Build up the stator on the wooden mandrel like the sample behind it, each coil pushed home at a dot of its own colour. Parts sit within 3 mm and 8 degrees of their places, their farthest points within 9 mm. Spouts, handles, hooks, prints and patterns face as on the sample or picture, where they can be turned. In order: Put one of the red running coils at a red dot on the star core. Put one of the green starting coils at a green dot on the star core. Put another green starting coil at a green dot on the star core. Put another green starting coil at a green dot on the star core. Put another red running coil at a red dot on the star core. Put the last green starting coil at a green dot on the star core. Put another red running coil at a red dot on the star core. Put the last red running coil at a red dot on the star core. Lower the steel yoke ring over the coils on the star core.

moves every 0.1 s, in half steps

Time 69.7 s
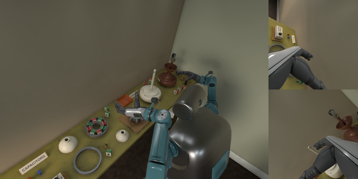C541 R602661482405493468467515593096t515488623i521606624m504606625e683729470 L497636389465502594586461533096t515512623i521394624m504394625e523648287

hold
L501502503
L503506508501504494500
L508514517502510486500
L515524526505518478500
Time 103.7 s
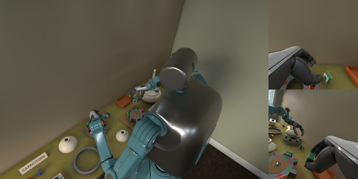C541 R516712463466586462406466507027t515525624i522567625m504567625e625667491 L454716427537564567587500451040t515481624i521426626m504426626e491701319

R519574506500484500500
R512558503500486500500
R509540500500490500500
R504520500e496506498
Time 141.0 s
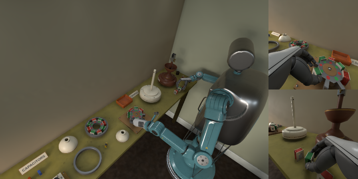C541 R628732533457573447413483546026t515525624i521566625m504565625e729694508 L521718421500566575600499501041t514481624i521425626m504426625e605698345

R505456504 L539474530500514500500
R513448514 L554484552500520500500
R523444523t503524493 L566494570500524500500
R529448530m500492497 L572498581502526501500
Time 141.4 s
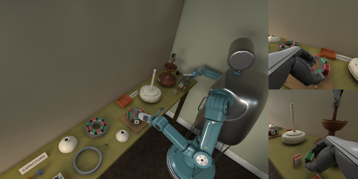C541 R632720536457573447413483546026t514525624i521566625m504565625e733690512 L533716433511566574599499486041t514481624i521425626m504426625e606698345

R530458532 L573500584502526501500
R525470528 L573500584500526500500
R519480521 L573498584501526498500
R510490511 L573500584501526498500
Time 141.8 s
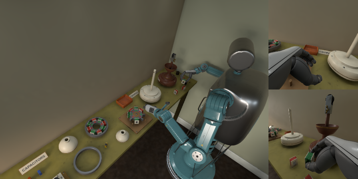C541 R637715542457573447413483546026t514525624i521566625m504565625e736686514 L549716451525565571595499468041t514481624i521425626m504426625e605701352

L573500584502526501500
R502500501 L573500584502526501500
L573500584501526498500
L573500584501526498500
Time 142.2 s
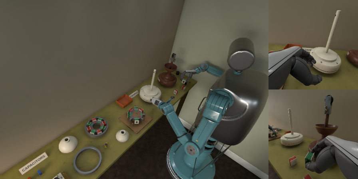C541 R637714542457573447413483546026t514525624i521566625m504565625e736686515 L565716469538565566587499450041t514481624i521425626m504426625e603705362

L573500584500528500500
L573500584500528500500
L572500586502526501500
L573504584502526501500
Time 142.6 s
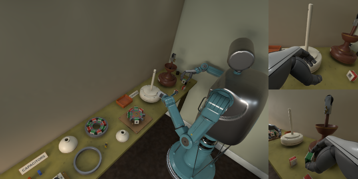C541 R637715542457573447413483546026t514525624i521566625m504565625e736686515 L581716487550565557575500434041t514481624i521425626m504426625e600708376

L573508584500526500500e477500564
L573514584501526498500e460492561
L569518582501524498500e458486562
L562518573502522501500e459484559
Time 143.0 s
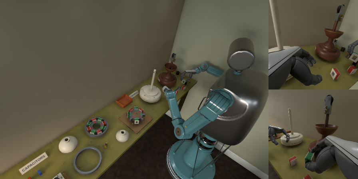C541 R637714542457573447413483546026t514525624i521566625m504565625e736686515 L597719504560565547562500421041t514481624i521425626m504426625e594707390

R500500500t504524493 L553518560502518501500e460480552
L536516544501514498500e465482540
L522510529501508498500e479486528
L512506514500504500500e494494515
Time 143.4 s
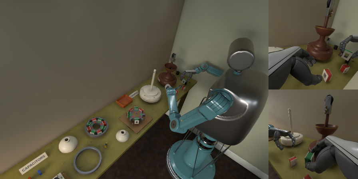C541 R637714542457573447413483546026t515525624i521566625m504565625e736686515 L604722512564565542554500416041t514481624i521425626m504426625e587703399

hold
hold
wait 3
R500498496
hold
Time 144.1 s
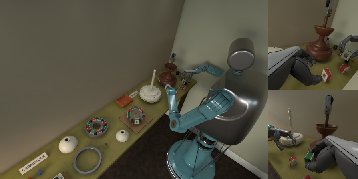C541 R637714541457573447413483546026t515525624i521566625m504565625e736686515 L604722512564565541554500416041t514481624i521425626m504426625e587703400

R500498496
hold
hold
L508506506
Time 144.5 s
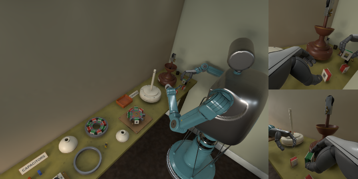C541 R637714541457573447413483546026t515525624i521566625m504565625e736686514 L604722512564565541554500416041t514481624i521425626m504426625e587703400

L518514510
L528524516
L532532521
L534534521501498498500
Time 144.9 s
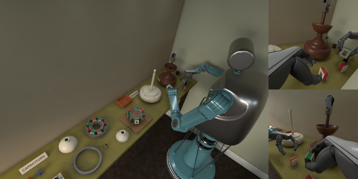C541 R637714541457573447413483546026t515525624i521566625m504565625e736686514 L609727516564565541554500416041t514481624i521425626m504426625e591704403

L533532519
L528526516
L522522514
L515516511
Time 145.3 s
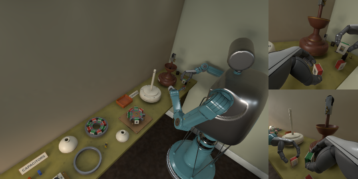C541 R637714541457573447413483546026t515525624i521566625m504565625e736686514 L615732519564564542555500416041t514481624i521425626m504426625e596705406

L510510507
L505506504
L502502501
hold
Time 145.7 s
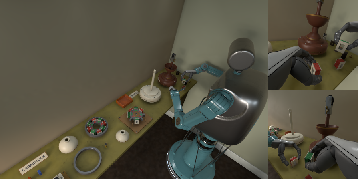C541 R637714541457573447413483546026t515525624i521566625m504565625e736686514 L617734520564564542555500416041t514481624i521425626m504426625e598705407

hold
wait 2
R496492494500504500500 Lt501495500i500506500m500505500
R490482487500510500500
R484470478500518500500 Li500506500m500505500
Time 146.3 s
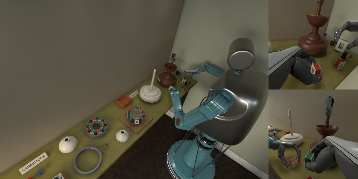C541 R636712540456573448415483549026t515525624i521566625m504565625e738685514 L617734520564564542555500416034t515478624i521429626m504429625e598705407

R478462471500524500500e517496486 Lt500496500i500506500m500505500
R468450469500530500500e506506487 Lt500497500i500506500m500505500
R455440472500534500500e484522487 Lt500501500i500501500m500505500
R444438484499536502500e452542490 Lt500496500i500504499m500501500
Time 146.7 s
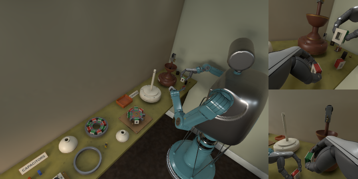C541 R629703534447574459426483566026t515525624i521566625m504565625e738686511 L617734520564564542555500416028t515477624i521434626m504434626e597705407

R434440497499536502500 L500496500t501486497i500509497m500503498
R423444506497536501500 L500488500t502477494i500514496m500505498
R417446505499536502500 L500478500t502476493i499515495m500507497
R417460495500534500500 L498466499t502476493i499516495m500508497
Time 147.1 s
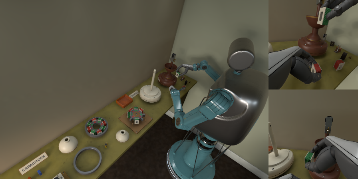C541 R613691534437573473446483583025t515525624i521566625m504565625e718697512 L617732520564564542555500416026t515475624i521435625m504434625e597705407

R424476484500534500500 L493456495
R440498476500534500500 L481452489
R459516469500536500500 L468454479500498500500t503476493
R477536468500538500500t502524493i500484495m501493498 L451458468500496500500e449490471
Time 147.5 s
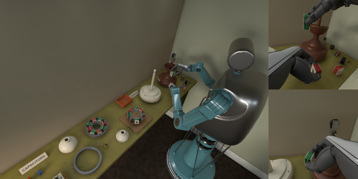C541 R600689530432573489468484594025t515525624i521566625m504565625e697704503 L613722518564564543556500417026t515475624i521435625m504434625e595705405

R490546472500538500500e482522436 L435462459500496500500e430484461
R499548478500534500500e501512463 L422466453500496500500e439486454
R505540485500528500500e505506483 L417468449500496500500e453488452
R504528491500520500500e503502493 L415470446500496500500
